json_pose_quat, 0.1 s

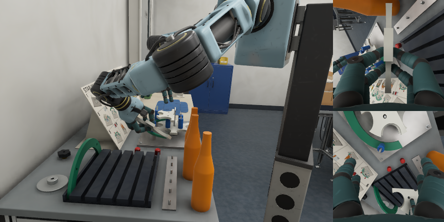R 440 56 198, 0 -1 -100, -99 14 0, 112, tips 19 -66 131, 19 66 132, -19 66 131, -19 -66 131. L 362 242 144, -16 -70 -69, 19 67 -72, 3, tips 18 9 130, 19 -10 131, -19 -10 130, -19 10 131. Base. Camera -78 879 426, 47 -83 -29, -86 -50 4
{"right": {"position": [0.440, 0.056, 0.198], "rotation": [0.004, 0.657, -0.754, 0.002], "gripper": 0.112, "thumb": [0.019, -0.066, 0.131], "index": [0.019, 0.066, 0.132], "middle": [-0.019, 0.066, 0.131], "ring": [-0.019, -0.066, 0.131]}, "left": {"position": [0.362, 0.242, 0.144], "rotation": [0.038, -0.119, -0.912, 0.391], "gripper": 0.003, "thumb": [0.018, 0.009, 0.130], "index": [0.019, -0.010, 0.131], "middle": [-0.019, -0.010, 0.130], "ring": [-0.019, 0.010, 0.131]}, "base": [0.000, 0.000, 0.000]}

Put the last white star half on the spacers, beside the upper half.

{"right": {"position": [0.431, 0.081, 0.209], "rotation": [0.002, 0.735, -0.678, 0.002]}, "left": {"position": [0.366, 0.213, 0.152], "rotation": [0.017, -0.046, -0.884, 0.464], "gripper": 0.000, "thumb": [0.018, -0.013, 0.117], "index": [0.019, 0.027, 0.104], "middle": [-0.019, 0.025, 0.104], "ring": [-0.019, -0.026, 0.104]}}
